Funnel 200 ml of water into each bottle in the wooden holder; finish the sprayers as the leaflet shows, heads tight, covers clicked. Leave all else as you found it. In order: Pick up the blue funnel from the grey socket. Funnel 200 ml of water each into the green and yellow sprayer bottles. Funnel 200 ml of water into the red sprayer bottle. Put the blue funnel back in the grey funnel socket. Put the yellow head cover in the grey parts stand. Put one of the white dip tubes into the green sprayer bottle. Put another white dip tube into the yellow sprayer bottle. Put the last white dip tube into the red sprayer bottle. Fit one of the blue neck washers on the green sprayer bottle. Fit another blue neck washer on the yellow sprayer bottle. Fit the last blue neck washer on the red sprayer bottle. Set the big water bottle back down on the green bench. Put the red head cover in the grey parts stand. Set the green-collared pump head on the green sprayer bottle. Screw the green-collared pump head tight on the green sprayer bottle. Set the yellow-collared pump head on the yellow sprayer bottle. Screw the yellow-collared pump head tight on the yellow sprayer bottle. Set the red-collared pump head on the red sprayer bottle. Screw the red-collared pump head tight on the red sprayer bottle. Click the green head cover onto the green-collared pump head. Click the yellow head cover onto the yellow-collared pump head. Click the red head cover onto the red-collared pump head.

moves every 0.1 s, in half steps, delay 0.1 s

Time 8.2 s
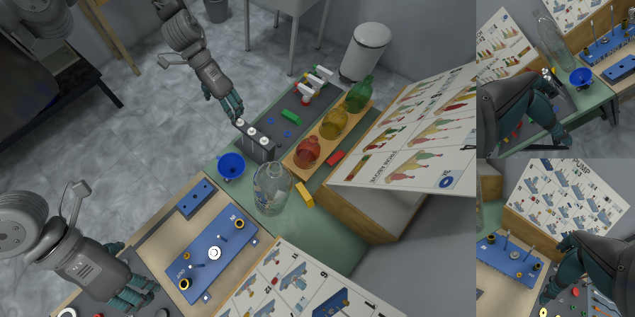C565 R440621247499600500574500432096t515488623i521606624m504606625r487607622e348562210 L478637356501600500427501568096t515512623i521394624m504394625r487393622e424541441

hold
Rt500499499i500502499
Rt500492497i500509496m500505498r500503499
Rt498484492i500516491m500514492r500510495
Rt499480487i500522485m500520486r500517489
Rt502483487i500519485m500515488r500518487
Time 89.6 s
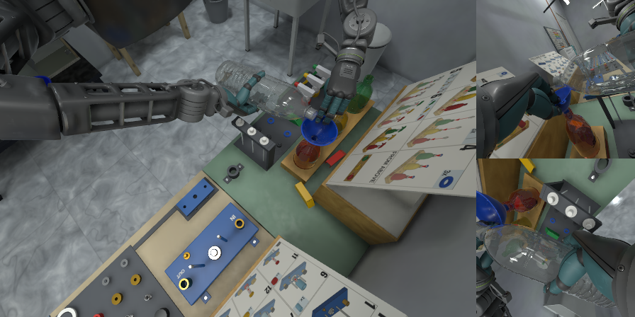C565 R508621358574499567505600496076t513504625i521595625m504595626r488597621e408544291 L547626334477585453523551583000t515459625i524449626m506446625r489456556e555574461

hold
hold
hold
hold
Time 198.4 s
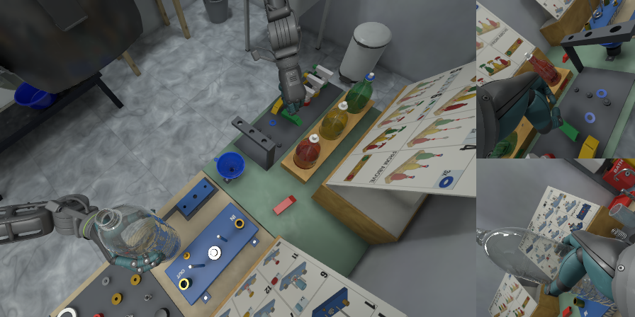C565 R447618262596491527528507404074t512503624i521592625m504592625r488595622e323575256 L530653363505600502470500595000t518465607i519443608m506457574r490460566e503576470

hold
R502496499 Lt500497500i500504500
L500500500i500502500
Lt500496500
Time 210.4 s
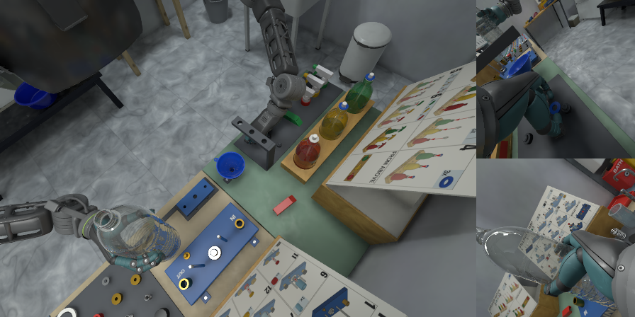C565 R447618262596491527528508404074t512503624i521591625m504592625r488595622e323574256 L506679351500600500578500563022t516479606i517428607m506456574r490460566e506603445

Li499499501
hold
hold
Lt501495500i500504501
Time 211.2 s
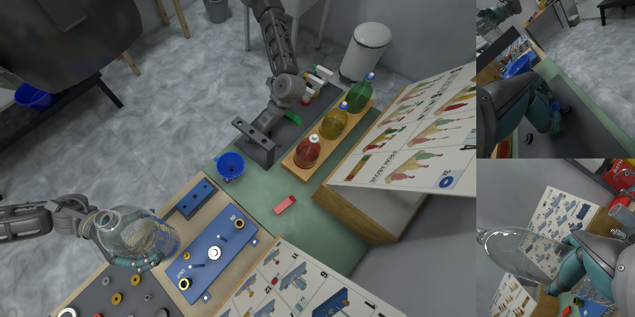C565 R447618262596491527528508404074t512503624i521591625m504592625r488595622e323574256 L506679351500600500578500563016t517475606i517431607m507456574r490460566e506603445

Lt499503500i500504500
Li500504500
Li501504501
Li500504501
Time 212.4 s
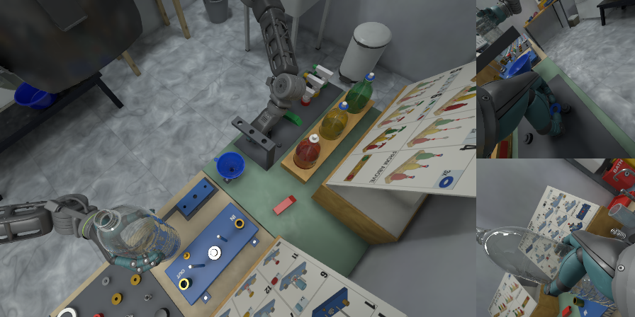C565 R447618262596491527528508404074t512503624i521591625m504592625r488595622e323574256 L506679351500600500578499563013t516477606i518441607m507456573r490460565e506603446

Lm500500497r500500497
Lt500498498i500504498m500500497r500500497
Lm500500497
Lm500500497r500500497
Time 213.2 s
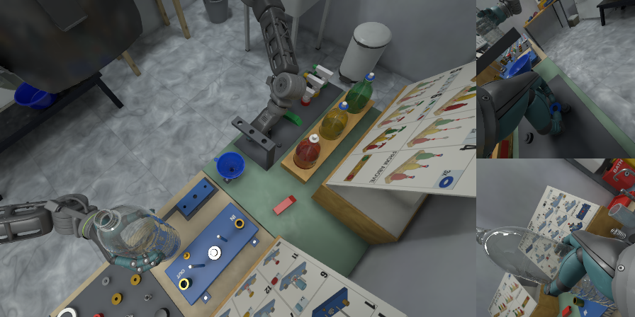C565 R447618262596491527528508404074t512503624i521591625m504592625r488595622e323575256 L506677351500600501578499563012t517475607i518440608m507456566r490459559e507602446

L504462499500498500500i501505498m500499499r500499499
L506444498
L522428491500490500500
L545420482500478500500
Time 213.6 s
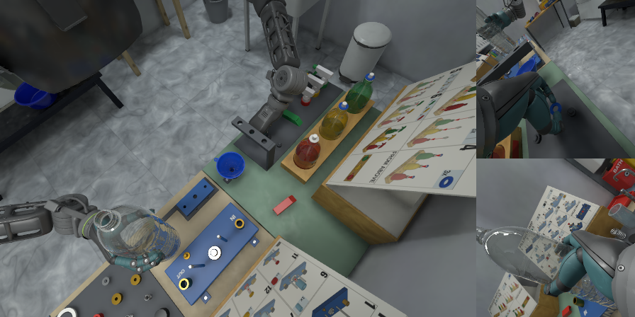C565 R447618262596491527528508404074t512503624i521592625m504592625r488595622e323574256 L507670351500600501577499564013t517475607i518440608m507456564r490458558e507600447

L563418475501470502500
L572420471501466502500
L575422468500464500500
L574422464500462500500
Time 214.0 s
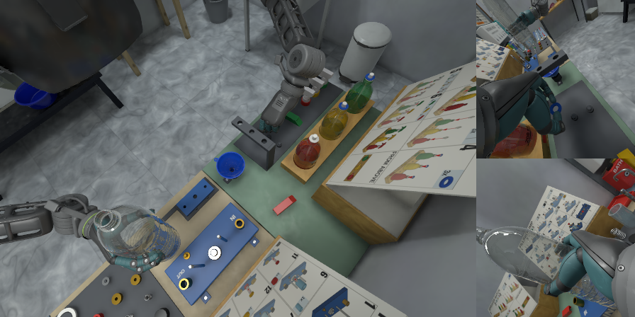C565 R447618262596491527528508404074t512503624i521592625m504592625r488595622e323574256 L520652346500600501561500579013t517475607i518440608m507455564r490458557e510594446

L571424457500462500500e518478474
L567428446500462500500
L560434435499462498500
L554440431499462498500
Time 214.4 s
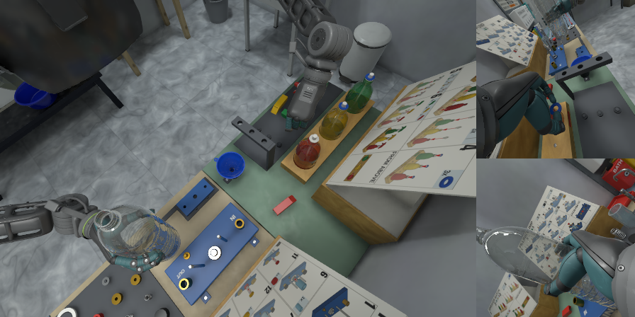C565 R447618262596491527528508404074t512503624i521592625m504592625r488595622e322575256 L533638338499600501541500591013t517475607i518440608m507455564r490458557e513591441

L544458437499470498500
L530488456500480500500
L515508477500488500500
L505508491
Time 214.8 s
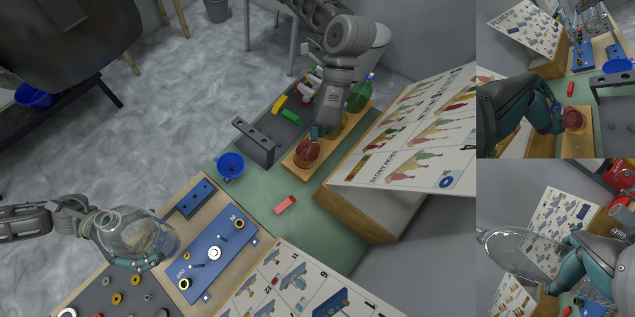C565 R447618262596491527528508404074t512503624i521592625m504592625r488595622e322575256 L542630326499600501521500598013t517475607i518440608m507455564r490458557e516590431

hold
Lt499498499
hold
L499504498501500502500
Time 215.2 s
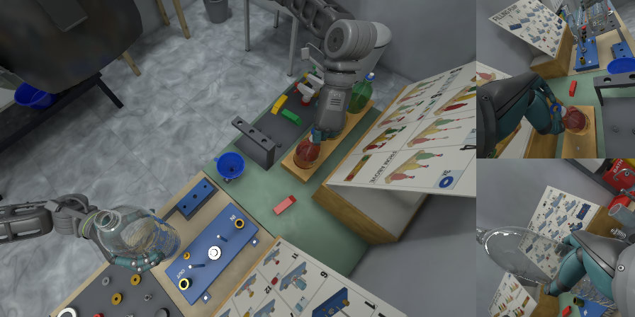C565 R447618262596491527528508404074t512503624i521592625m504592625r488595622e322575256 L543630325499600500518500598013t517475607i518440608m507455564r490458557e515590430

L502506495501500508500
L503508492502500510500
L501510493
L499512498501500502500
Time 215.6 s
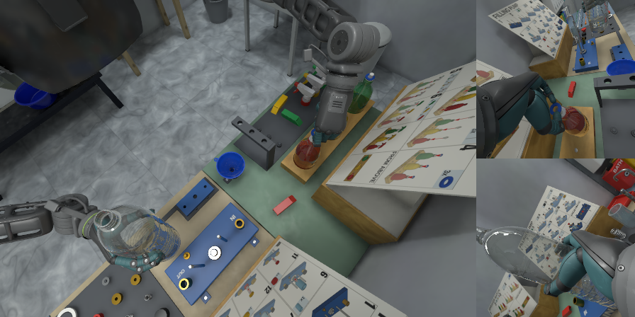C565 R447618262596491527528508404074t512503624i521592625m504592625r488595622e322575256 L543632324494600501518500598013t517475607i518440608m507455564r490458557e515591427

L500514500
L500512500
L500514500
L500516500
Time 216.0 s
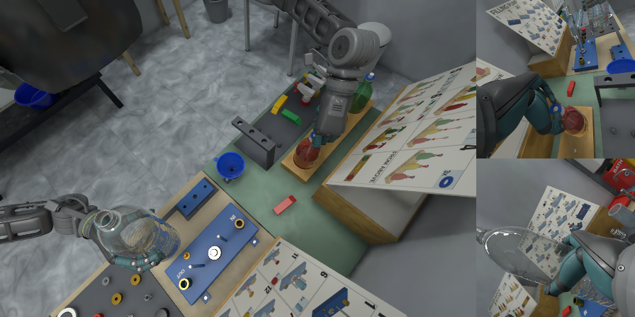C565 R447618262596491527528508404074t512503624i521592625m504592625r488595622e322575256 L543634324494600502518500598013t517475607i518440608m507455564r490458557e515592427

L498516501
L498510501
L498506501
L500502500
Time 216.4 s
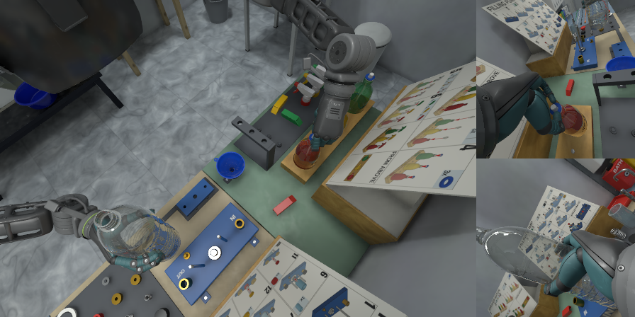C565 R447618262596491527528508404074t512503624i521592625m504592625r488595622e322575256 L542637324494600502518500598013t517475607i518440608m507455564r490458557e515593428

hold
hold
Lt499499499i500502499
L500498500t501500500i500501500
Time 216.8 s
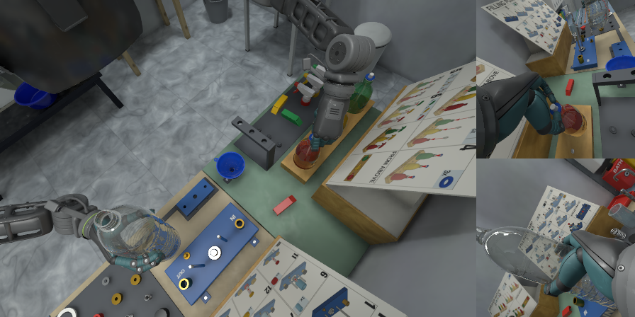C565 R447618262596491527528508404074t512503624i521592625m504592625r488595622e322575256 L542637324494600502518500598013t517475607i518440608m507455564r490458557e515593428

Lt500502500i500498500
L502494499t500505501i500495500
Ri501486501r499498500 L502480499t499508500i499487500m500501502r500501502
L499464498t500503499m500501505r500501505
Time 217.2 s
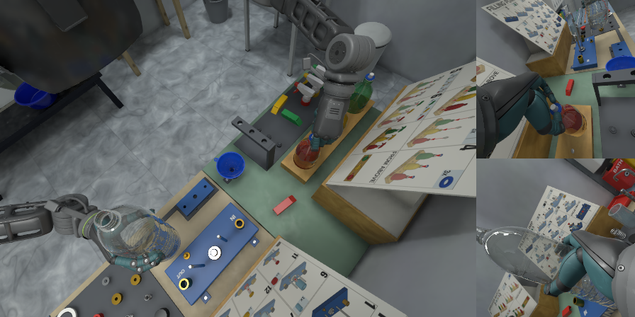C565 R447618262596491527528508404074t512503624i521592625m504592625r488595622e322575256 L542637324494600502518500598018t517478608i518437608m507455564r490458558e515593428

L500458500t500499499m500501507r500501506
L502464499m500500506r500501506
L500478500m500500505
Le503490501
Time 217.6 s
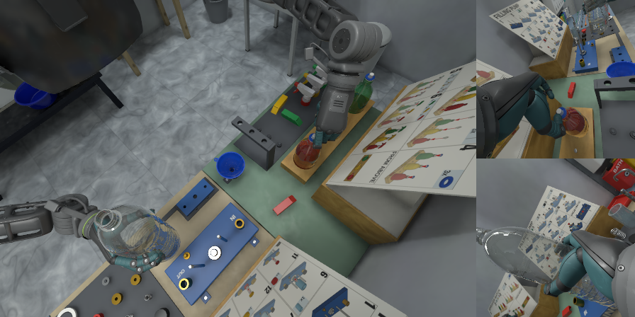C565 R447618262596491527528508404074t512503624i521592625m504592625r488595622e322575256 L542629324494600502518500598023t516479607i517427608m507456572r490460564e516591428

Lr500500501
hold
hold
Lt501502503i499497505m499500504
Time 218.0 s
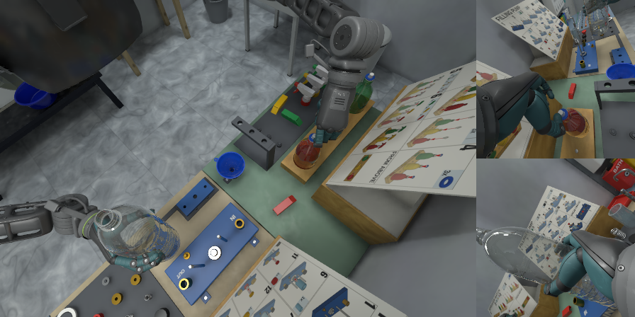C565 R447618262596491527528508404074t512503624i521592625m504592625r488595622e323574256 L542628324494600501518500598022t516479607i517427608m507457574r490460566e516590428

Lt501510512i500487514m499496522
Lt501522517i502475516m498475543
Lt501529512i506474510m499451544
Lt500524504i506482502m499442528
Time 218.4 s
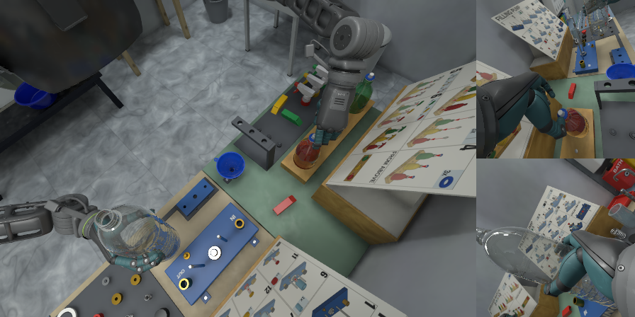C565 R447618262596491527528508404074t512503624i521592625m504592625r488595622e323574256 L542629324494600502518500598053t518494622i517407624m504446607r490460566e516590428

Lt498513500i505493500m502462509
Lt497505499i502497499m502480501
Li501499500
L499498498t499493501i500507501m501507500
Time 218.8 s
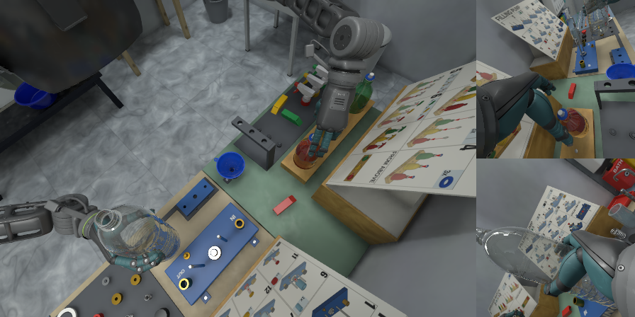C565 R447618262596491527528508404074t512503624i521592625m504592625r488595622e323574256 L542629324494600502518500598096t516513623i523395624m506396625r490460566e516590428

L485492489500492500500t500484502i500516501m500512500
L469488476502482499500i500514501m500512500
L459506456502470499500i501511500m500512500
L456532438501460497500t500496500i501511500m500512500
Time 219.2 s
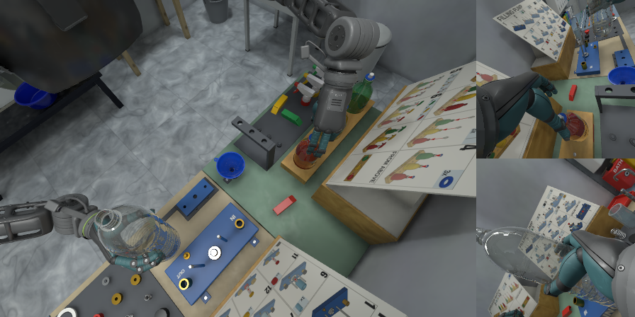C565 R447618262596491527528508404074t512503624i521592625m504592625r488595622e323574256 L539627322494600502513499599079t515501624i523409626m506406625r490460566e516589428

L459556428501454497500t500498499i500511500m500512500
L465568428500454496500t500499498i500511500m500512500
L469572428499454496500t500493499i500510500m500511500
L472574429499454496500t500491500i500505500m500505500
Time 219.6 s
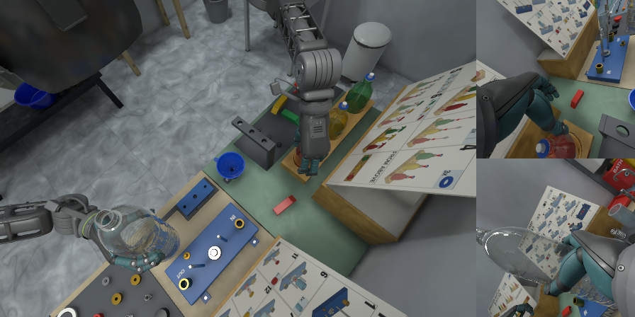C565 R447618262596491527528508404074t512503624i521592625m504592625r488595622e323574256 L531637309495600501482498598060t515495625i524421626m506420625r490460566e515594421

L472574429500454496500t500490500i500504500m500504500
L472576429500456494500t500489500m500502500
L476578439500462494500t500498500i500504500m500503500e467534429
L481578452500468496500t500495499i499505499m500504499r500500497
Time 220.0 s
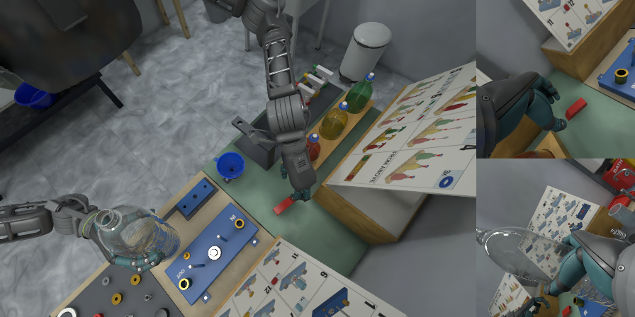C565 R447618262596491527528508404074t512503624i521592625m504592625r488595622e323574256 L525654292498600500449499586040t515482625i524428626m506427625r490460566e508604403

L492566473501480497500t500499500i500501500m500501500r500500501
L496552489t500493499i500501499m500502499r500500499
L502528499t500497500i500497500m500498500r500500502
L501512502i500498500
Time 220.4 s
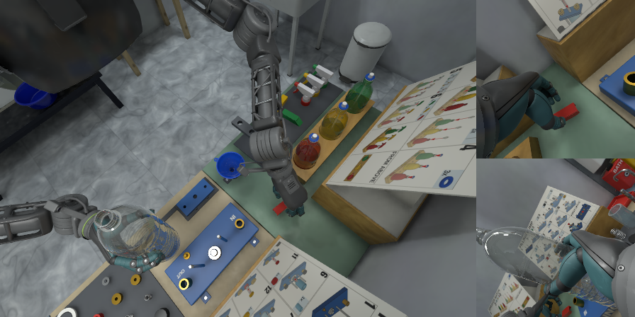C565 R447618262596491527528508404074t512503624i521592625m504592625r488595622e323574256 L523666288499600500440499580034t515479624i524430625m506430625r490460565e504608398

Lm500498501
hold
L500500500t500496500i500504500m500504500
L500512500t500495500m500505500
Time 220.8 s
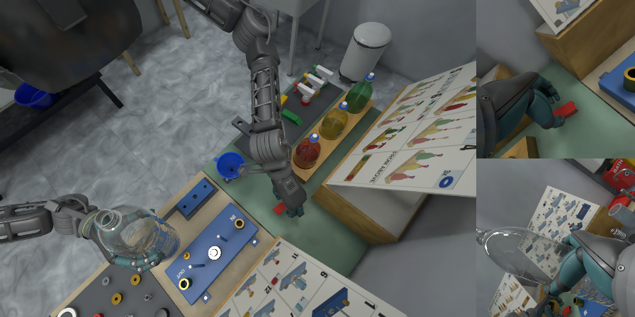C565 R447618262596491527528508404074t512503624i521592625m504592625r488595622e323574256 L523667288499600500440499580035t515478624i524428625m506428625r490460566e504608398

L499526498i500504500m500505500
L499534498t500496500i500504500m500505500
L500530500t500496500i500504500m500505500
L500520500i500504500m500505500
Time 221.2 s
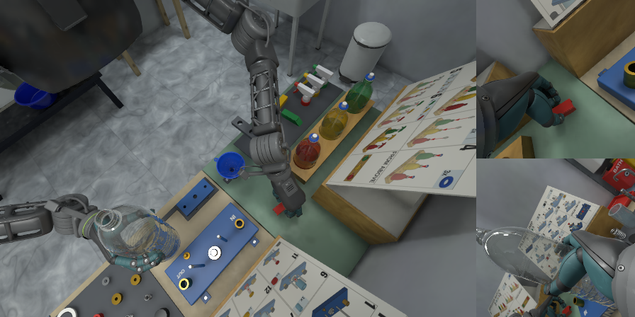C565 R447618262596491527528508404074t512503624i521592625m504592625r488595622e323574256 L523671288499600500440499580025t516473624i524433625m506434625r490460566e503609397

Lt499501500i500505500m500502500
Lt500496499i500501500m500502499
Lt501487496i499504498m500505497r500500497
Lt502478493i499507497m500508496
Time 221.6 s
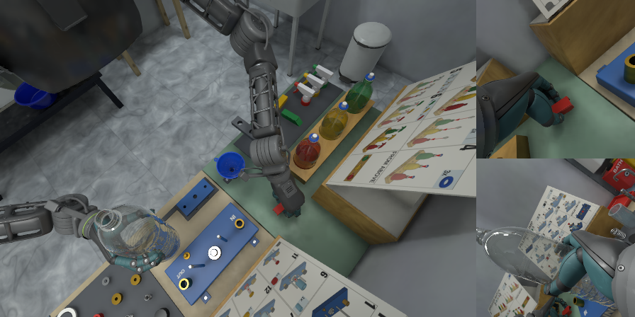C565 R447618262596491527528508404074t512503624i521592625m504592625r488595622e323574256 L523674288499600500440499580021t515472624i524436626m506437625r490460566e502610397

Lt502479493i499509497m499509496r500500497
Lr500500497
L500496500m499510496r500500497
L500476500i498510497
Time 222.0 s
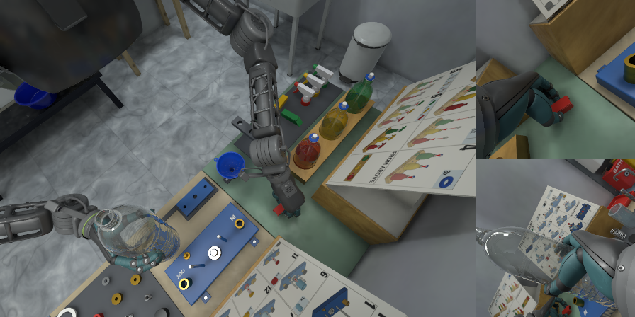C565 R447618262596491527528508404074t512503624i521592625m504592625r488595622e323574256 L523674288499600500440499580018t516470624i524436625m506437625r490460562e502610397

L500454504499502498500r500499497
L498434516499512498500
R503498501 L494426533500522500500e536466548
R519500514 L490416549501532502500r500499497
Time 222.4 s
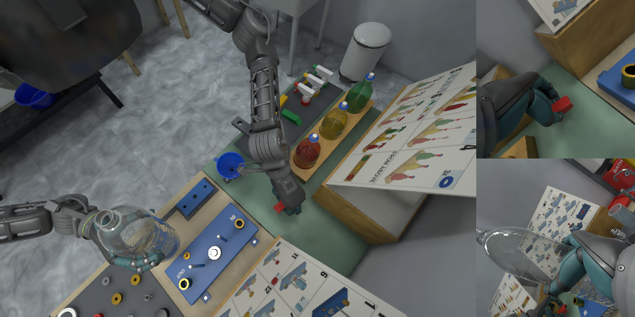C565 R447618262596491527528508404074t512503624i521592625m504592625r488595622e323574256 L523666289500600500442500582018t516470624i523436625m506437625r490459559e504608400

R537500528 L487410559501540502500
R559500545501498497500i499486500r501497500 L487406563501544502500
R574500557 L485406564501546502500r500499499
R583500564502496499500e603526483 L485408566501546502500
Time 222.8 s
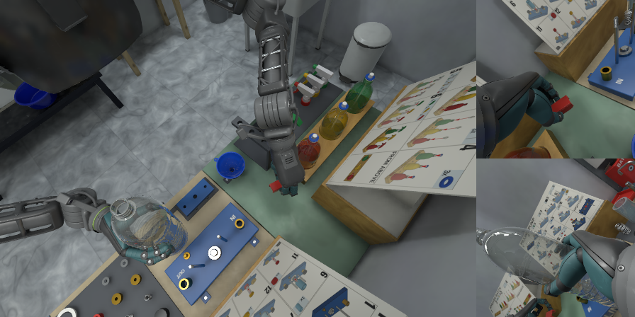C565 R455618269596490528529508405074t512503624i521592625m504592625r488595621e335578252 L519646302500600500469500595018t516470624i523436625m506437625r490458556e513597418

R586500565e608526489 L487412570501550502500
R586502565502496499500e611528499 L489426582501556502500
R589506561e610530506 L496442592501564502500
R593508556501498497500e608530513 L506480597501566502500
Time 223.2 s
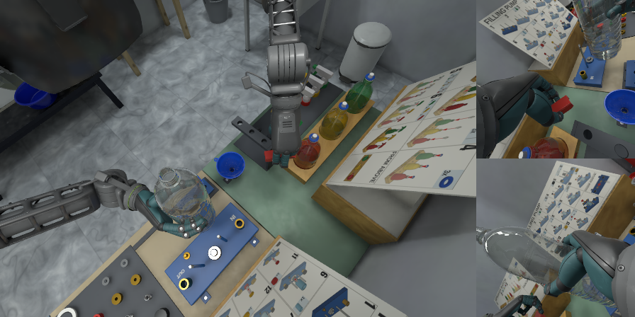C565 R471619281595489530530509405074t512503624i520592625m504592625r488594621e351582251 L517631315500600500500500600018t516470624i523436625m506437625r490457556e516590429

R596512548501498497500e605530521 L514516594501566502500
R599518538501496497500e599530527 L520548582501560502500
R600522529e593528534 L524566570499552503500
R601526522500498500500e589528540 L526578561501544502500
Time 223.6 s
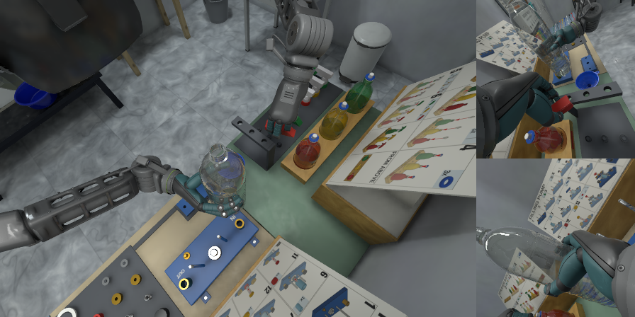C565 R490621291594487531533509406074t512503624i520591625m504592625r488594621e373589255 L519631333500600500543500590018t516470624i523436625m506437625r490457556e514587441

R598528519502498499500e582526543 L527582556500542500500
R579538514e568528542 L526586554500540500500
R555546508500498500500e550530538 L523586553500538500500
R529548502e529528529 L522584549500536500500
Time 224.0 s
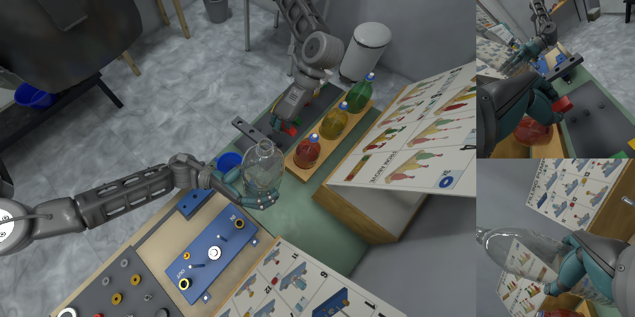C565 R511629296593485533534509407074t512503624i520592625m504592625r488594621e392596265 L525650347500600500571500571018t516470624i523436625m506437625r490457556e512592443

R511544500e517522521 L520580546499534498500
R502528499 L516570530499522498500
L508554514499512498500
L501530504
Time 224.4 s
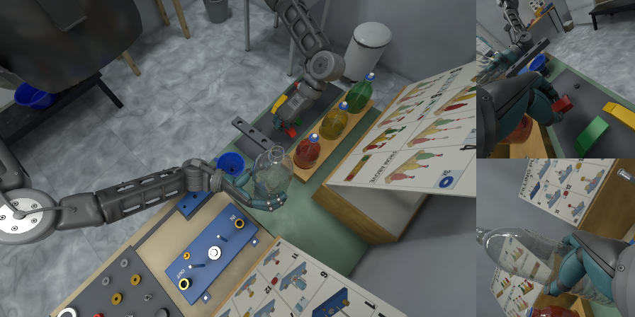C565 R513636296593485533535509407074t512503624i520591625m504592625r488594621e394599268 L529666355500600499583500555018t516470624i523436625m506437625r490457556e511597441

Lt500481494
hold
hold
hold
